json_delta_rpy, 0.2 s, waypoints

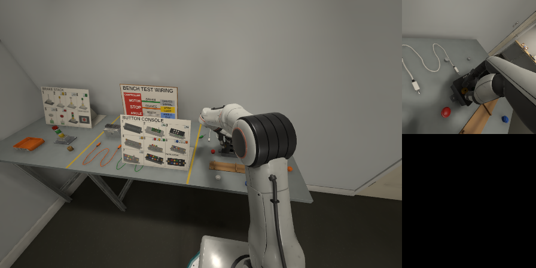R 680 104 933, 1 0 -100, 49 -87 1, 0, tips 10 51 177, 34 80 179, 10 63 98, -14 59 88, -31 58 79. Base. Head 8 41. Camera 26 169 1578, 75 11 -66, 14 -99 0

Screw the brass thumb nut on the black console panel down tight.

{"arm": {"position": {"x": -0.5, "y": 0.3, "z": -1.0}, "rotation": {"roll": 0.0, "pitch": 0.1, "yaw": 0.0}, "thumb": {"thumb_x": 11.0, "thumb_y": 6.0, "thumb_z": -2.0}, "index": {"index_x": -7.0, "index_y": -8.0, "index_z": -4.0}, "middle": {"middle_x": 0.0, "middle_y": -0.1, "middle_z": -0.6}, "ring": {"ring_x": -0.1, "ring_y": 0.0, "ring_z": 0.2}, "little": {"little_x": -0.1, "little_y": -0.1, "little_z": -0.6}}, "base": {"forward": 0.0, "left": 0.2, "turn_left": 0.0}, "head": {"pan": -0.1, "tilt": 0.0}}
